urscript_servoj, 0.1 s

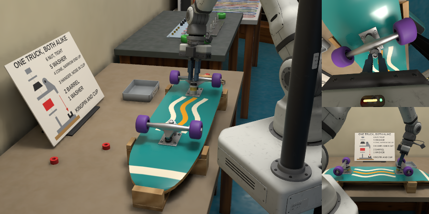R joints -2 36 102 13 53 51, 559 59 959, -19 17 -97, -83 -55 7, 13. Torso joints 553. Base. Camera -651 718 1489, 83 -36 -43, -41 -91 -3
servoj([-0.0386, 0.6276, 1.7798, 0.2227, 0.9322, 0.8865])
rq_move(225)
set_torso([0.553])
set_base([0.000, 0.000, 0.0000])

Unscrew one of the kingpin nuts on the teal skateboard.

servoj([-0.0359, 0.6267, 1.7830, 0.2194, 0.9366, 0.3636])
rq_move(235)
